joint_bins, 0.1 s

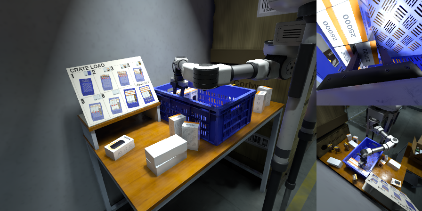R joints -76 91 89 110 94 84 55, 711 170 945, 14 1 -99, -99 -2 -14, 52. Torso joints 675. Base. Camera -55 861 1327, 76 -53 -39, -60 -80 -9

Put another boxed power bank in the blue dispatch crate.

127 130 126 129 126 129 128 121 128 128 128 128
